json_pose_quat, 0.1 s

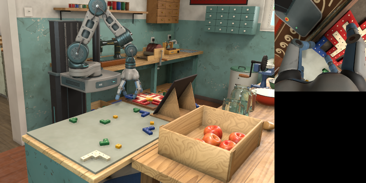R 339 64 56, 0 0 -100, 100 0 0, 51, tips 0 -35 157, 106 0 151, 0 34 157, -105 0 151. Base. Camera 1306 -1052 507, -61 74 -28, 77 64 3
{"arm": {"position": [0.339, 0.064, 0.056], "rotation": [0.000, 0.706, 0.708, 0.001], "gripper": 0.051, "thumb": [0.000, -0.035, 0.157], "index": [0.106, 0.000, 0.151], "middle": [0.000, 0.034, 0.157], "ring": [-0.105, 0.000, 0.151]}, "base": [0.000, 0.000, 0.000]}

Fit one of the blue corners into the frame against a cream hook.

{"arm": {"position": [0.339, 0.064, 0.051], "gripper": 0.036, "thumb": [0.000, -0.030, 0.156], "index": [0.106, 0.000, 0.152], "middle": [0.000, 0.026, 0.154], "ring": [-0.105, 0.000, 0.152]}}
